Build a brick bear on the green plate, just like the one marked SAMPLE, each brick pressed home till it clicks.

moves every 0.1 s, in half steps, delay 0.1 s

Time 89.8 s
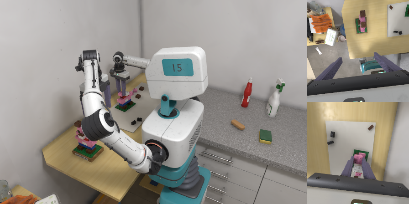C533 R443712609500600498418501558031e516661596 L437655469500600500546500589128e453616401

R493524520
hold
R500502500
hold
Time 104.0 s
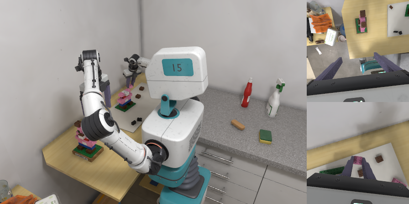C533 R452722657479594528581500559030e532669603 L437655469500600500546500589128e453616401

R483426413500472498500
R480454393498472500500
R478478383498476500500
R478494385498480500500
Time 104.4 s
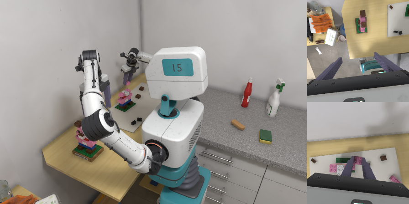C533 R449708637474594524567500574030e536663603 L437655469500600500546500589128e453616401

R483508411498486500500e506492498
R490518444498492500500e500498500
R495516474e502502500
R498508492498498500500e500502500
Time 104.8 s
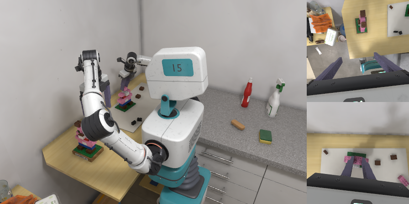C533 R446709620472594521560499580030e538662603 L437655469500600500546500589128e453616401

hold
hold
R502502500
R502506500500498500500
R502508500
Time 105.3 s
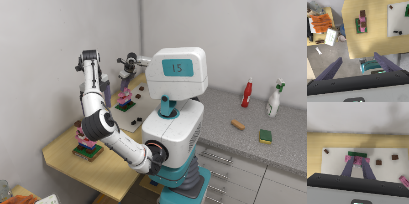C533 R446710620472594520559500581030e538663603 L437655469500600500546500589128e454616401

R500508500
R500510500
R500512500
R502526502498500498500
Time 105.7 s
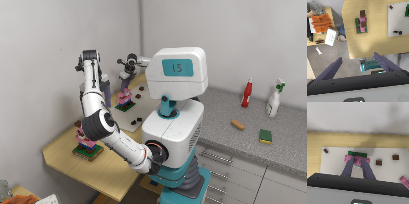C533 R446712620472594520559500581030e538663603 L437655469500600500546500589128e454616401

R504540504496500494500
R504536504
hold
R504538504
